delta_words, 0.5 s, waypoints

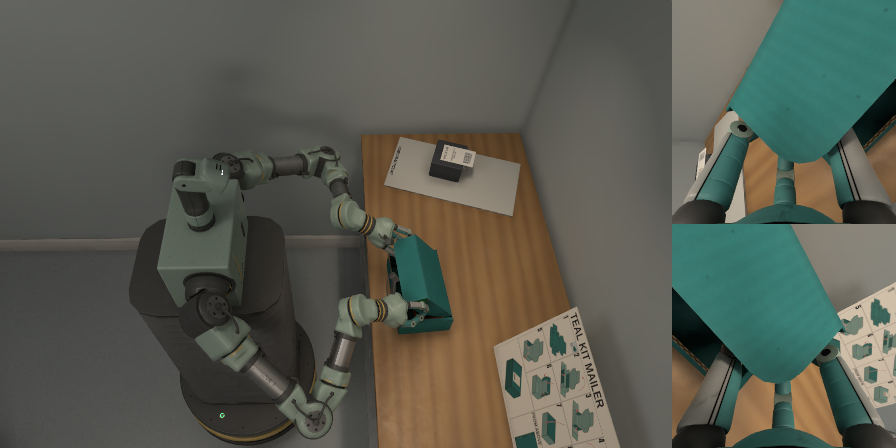R 245 1372 658, 83 49 26, 44 -29 -85, 0, tips 0 -10 146, 1 7 144, -7 2 147. L 230 1370 868, 86 50 -13, -30 27 -91, 0, tips 0 11 145, 0 -6 143, -8 -1 147. Base. Camera 2356, 0 82 57, 100 0 0

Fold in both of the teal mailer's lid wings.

R left 11 down 27 near 4 tipright 12 open 24t500521487i479482480m530485475 L left 13 down 28 away 2 tipaway 2 tipright 12 open 21t500481488i480517481m529514475 B500500500
